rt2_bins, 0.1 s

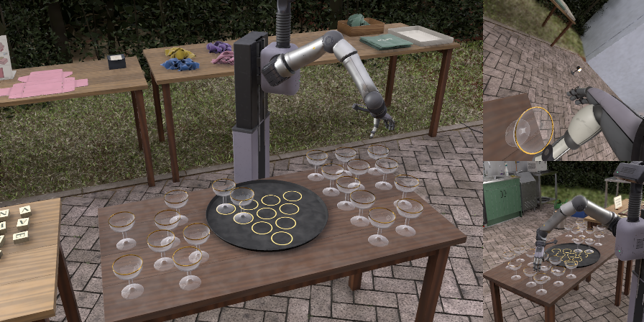R 539 -158 189, 0 0 -100, 42 91 0, 81, tips 13 -21 98, 18 100 98, 3 100 99, -11 100 96. Base. Camera 718 -2039 1055, -35 80 -48, 92 39 -3

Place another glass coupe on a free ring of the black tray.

0 127 128 123 128 128 125 0 128 128 128 128 128 128 128 128 128 128 128 128 128 128 128
